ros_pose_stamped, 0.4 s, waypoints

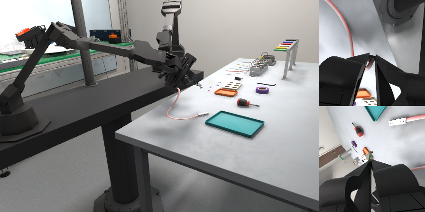R 461 78 141, 11 80 -59, -34 -53 -78, 2. L 301 143 58, 15 9 -98, -82 56 -8, 12. Camera 969 -662 413, -64 67 -38, 74 67 -5
right_pose: {position: {x: 0.4608, y: 0.0784, z: 0.1412}, orientation: {x: -0.873, y: 0.182, z: 0.029, w: 0.452}}
right_gripper: {position: 0.0019}
left_pose: {position: {x: 0.3014, y: 0.1430, z: 0.0582}, orientation: {x: -0.467, y: 0.880, z: 0.001, w: 0.089}}
left_gripper: {position: 0.0119}

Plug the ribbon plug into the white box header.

right_pose: {position: {x: 0.4538, y: 0.0811, z: 0.1448}, orientation: {x: -0.877, y: 0.232, z: -0.020, w: 0.420}}
right_gripper: {position: 0.0000}
left_pose: {position: {x: 0.3262, y: 0.1474, z: 0.0897}, orientation: {x: -0.536, y: 0.841, z: -0.069, w: -0.001}}
left_gripper: {position: 0.0063}
